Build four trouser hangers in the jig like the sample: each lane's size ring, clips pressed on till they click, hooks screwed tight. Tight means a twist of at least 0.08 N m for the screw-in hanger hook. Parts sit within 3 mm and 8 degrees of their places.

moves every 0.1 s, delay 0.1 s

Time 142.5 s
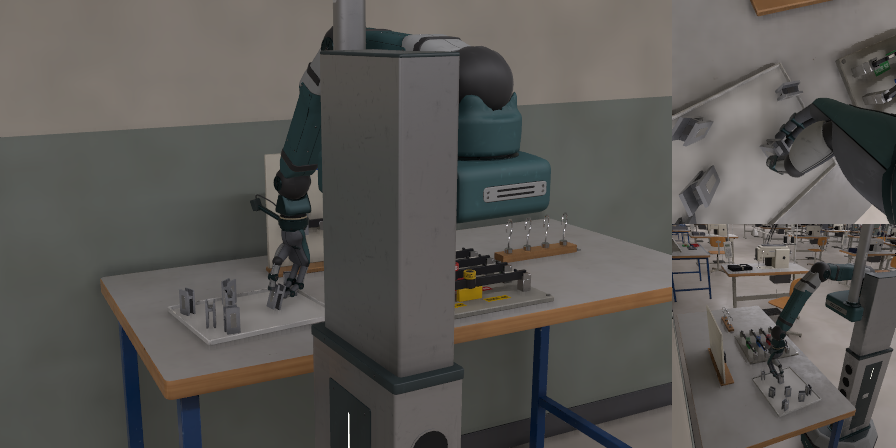C513 R470636671459580456555560558022t515524624i521562625m504559625e509508628

Ri500496500m500502500
Ri500496500
Ri500496500
Ri500496500
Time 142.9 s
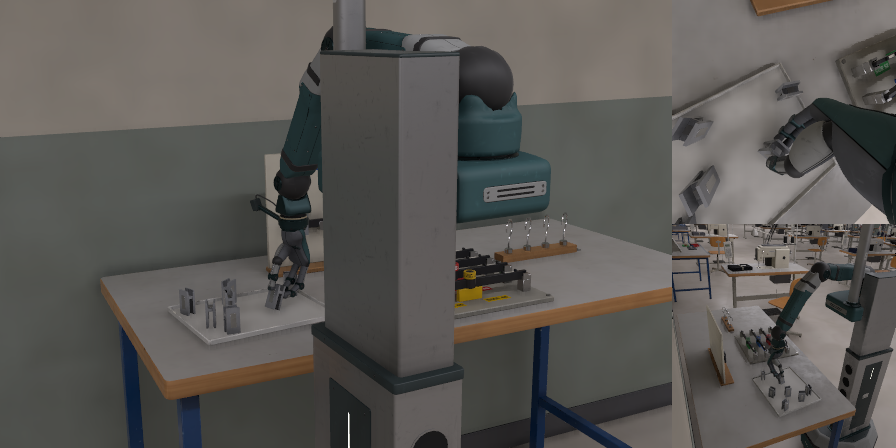C513 R470636671459580456555560558021t515523624i521558625m504561625e509508628

Ri500495500
Rt501505499i500498499m500499499
Rt501513498i499495498m500496499
Rt502520496i499491496m500494498
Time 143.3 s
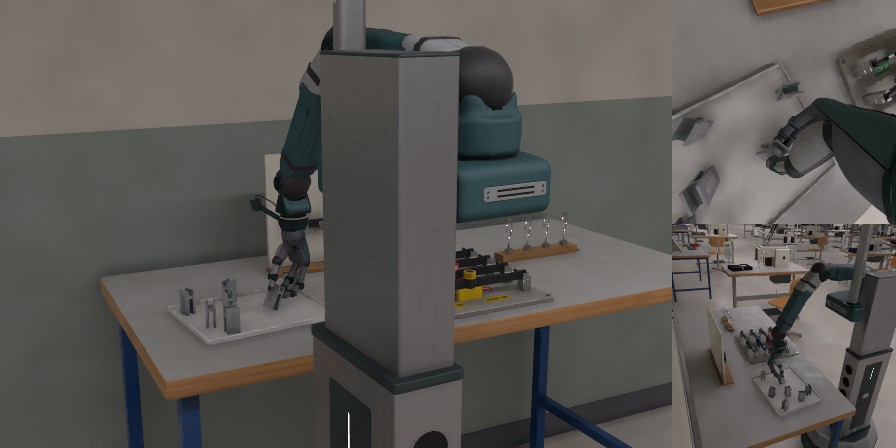C513 R470636671459580456555560558018t515525624i521557625m504559625e509508628

Rt502519495i499487495m500495498
R500495500t502519495i499485494m500493498
R500487500i499484494
R500477500
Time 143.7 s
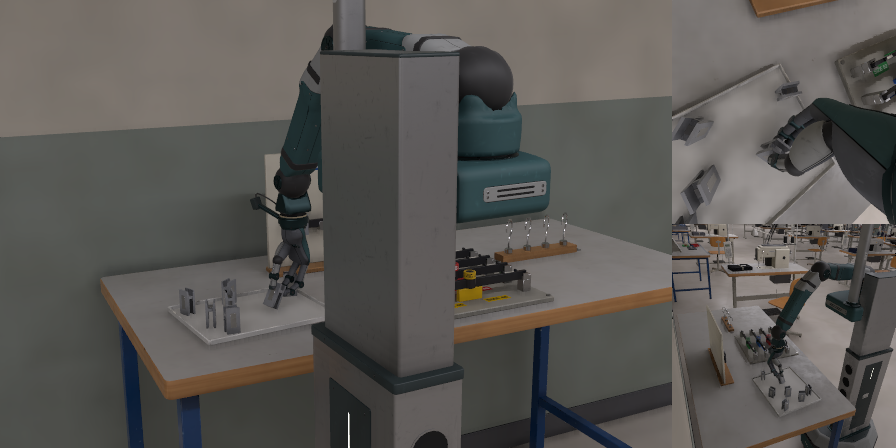C513 R470634671459580456555560558015t515527624i522556625m504558625e509506628

R500468500i498486494
R509466498502495501500
R526472495505487502500
R540480493507480503500
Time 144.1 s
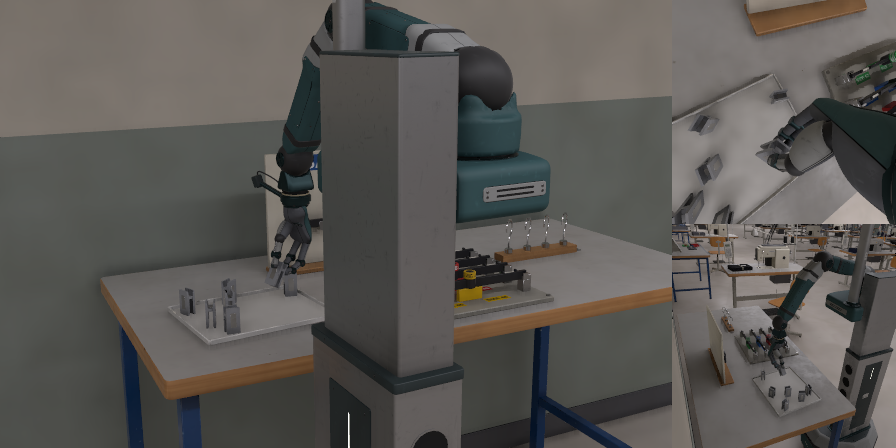C513 R475621670461581456548559565015t514527624i521556625m504557625e513492626

R548487492510476502500
R551492491511474501500
R552493490512474499500
R551493489513475498500
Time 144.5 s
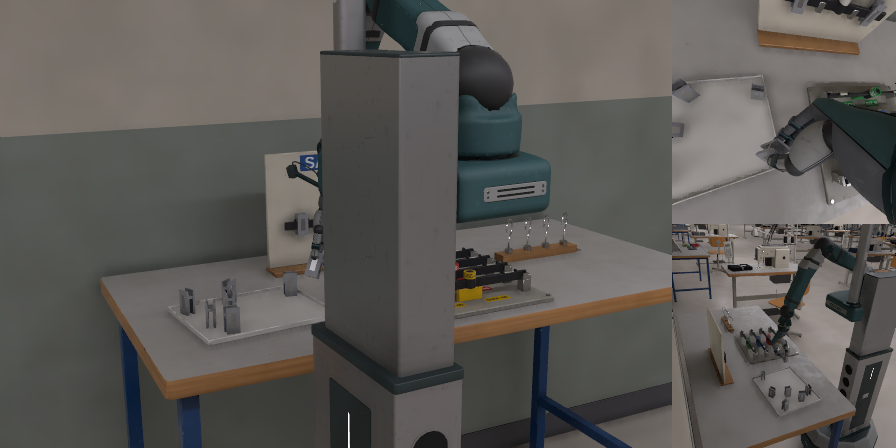C513 R497616666476588458518547587015t514527624i521556625m504557625e524479625

R551494489513476496500
R552494489513476494500
R552493490513476492500
R552493490514477490500
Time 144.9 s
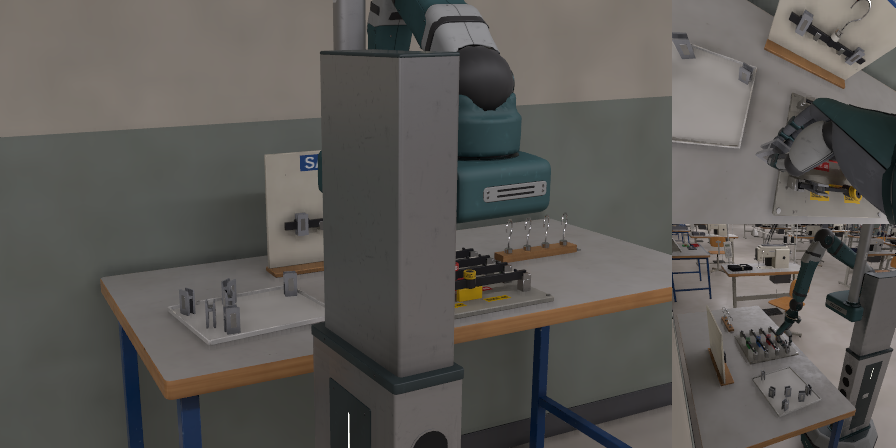C513 R520614661497596472488528595015t514527624i521556625m504557625e536471624

R552494489514479489500
R547495489512481488500
R539496491510485489500
R527498494506491492500
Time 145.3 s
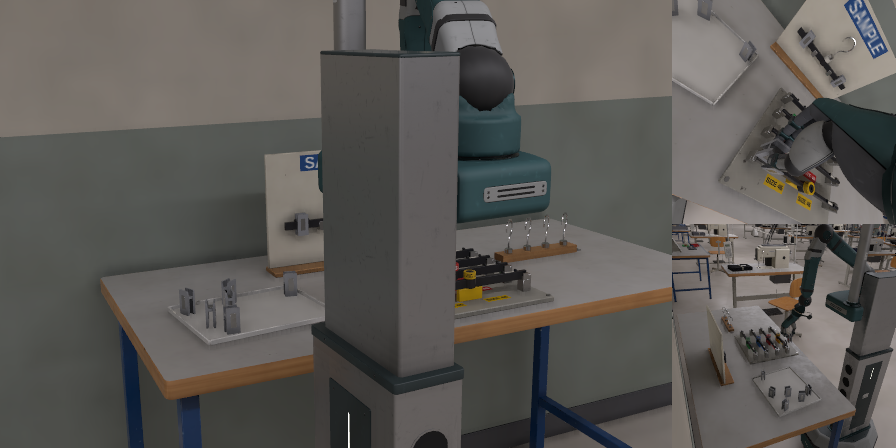C513 R540611657519598492464514592015t514527624i521556625m504557625e546468624

R513499498502496496500
R504500500
hold
hold
hold
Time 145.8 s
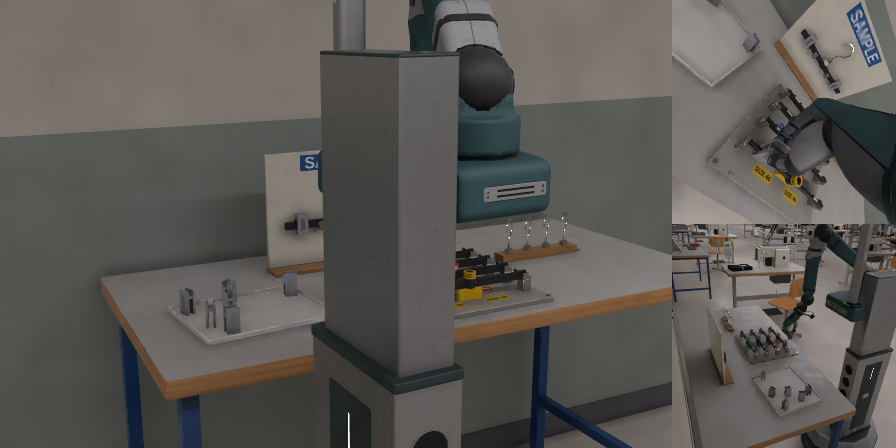C513 R543611657522597495462514591015t514527624i521556625m504557625e547468624

B501500500
B507500500
B519500500
B532500500
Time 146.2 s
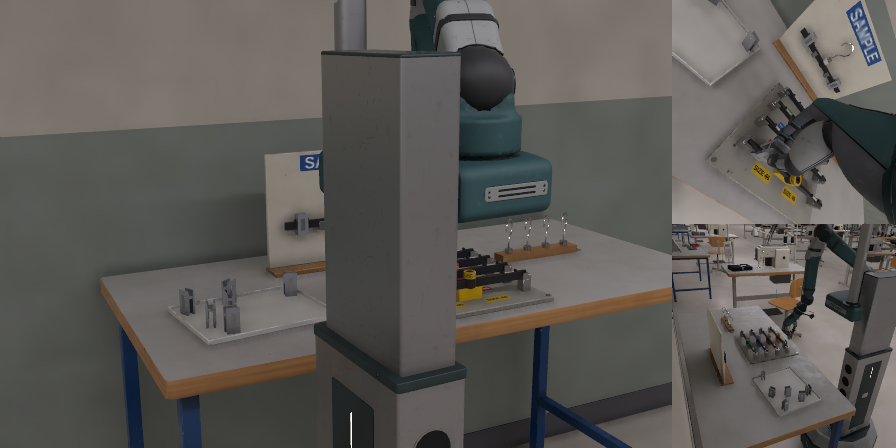C513 R546611658523597495462514591015t514527624i521556625m504557625e551468625

B544500500
B552500500
B559500500
B562500501
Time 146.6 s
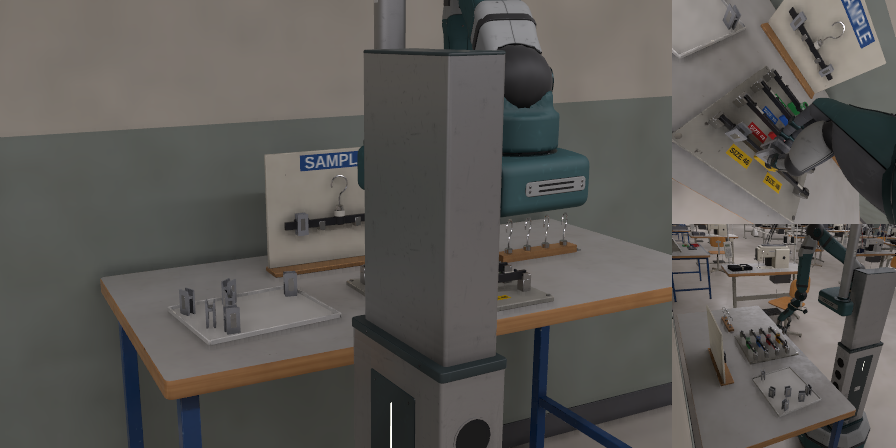C513 R566611668523597495462514591015t514527624i521556625m504557625e570468635

B562500501
B558500500
B552500500
B543500500
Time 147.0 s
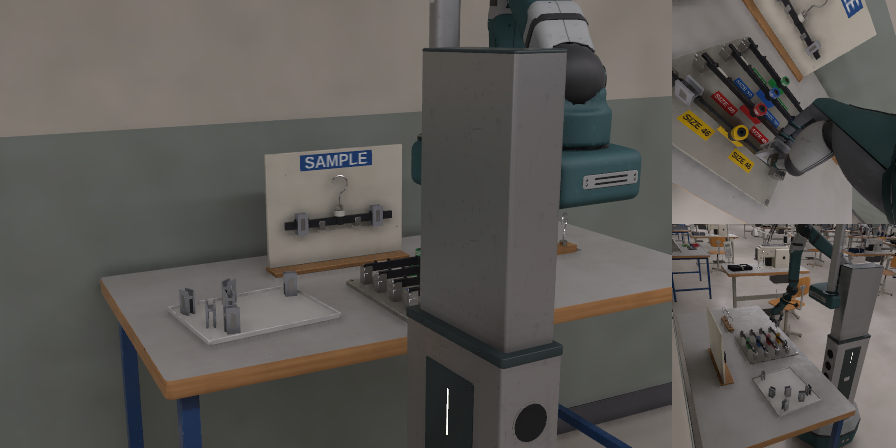C513 R589611680522597495461514591015t514527624i521556625m504557625e593468647

B532500500
B518500500
Rt502519494m501494496
hold
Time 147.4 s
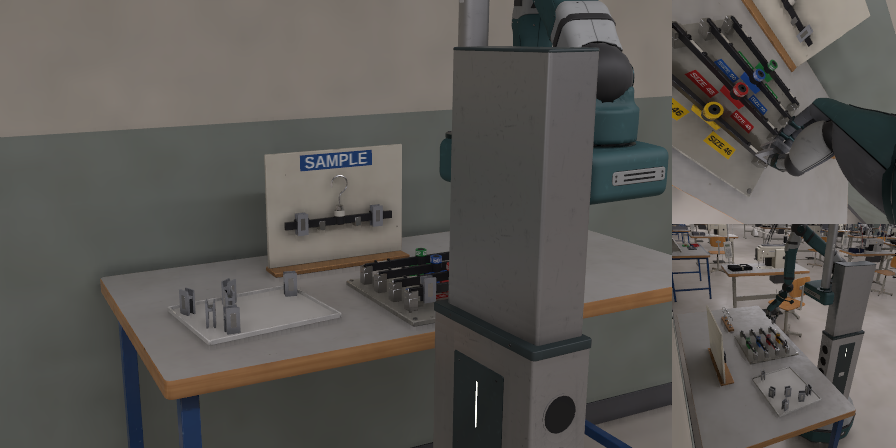C513 R597611684522597495461514591015t514527624i521556625m504557625e601468651

hold
hold
hold
hold
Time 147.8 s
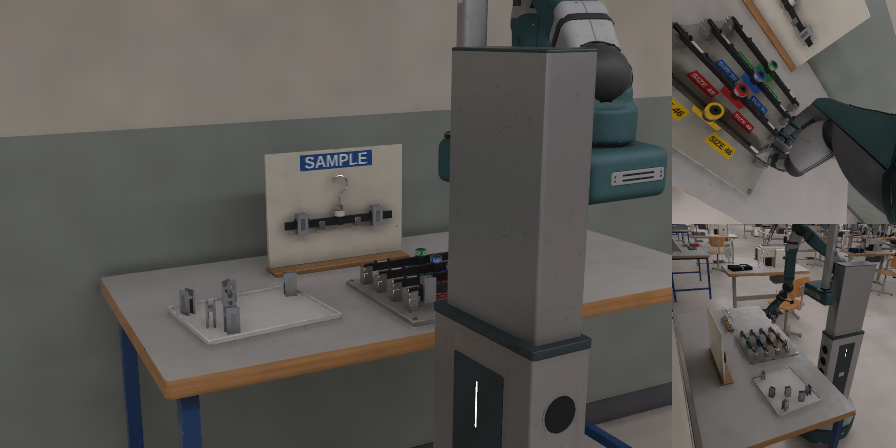C513 R597611684522597495461514591015t514527624i521556625m505557624e601468651

hold
R502502505501502501500
R503505509503505502500
R502512507502504502500
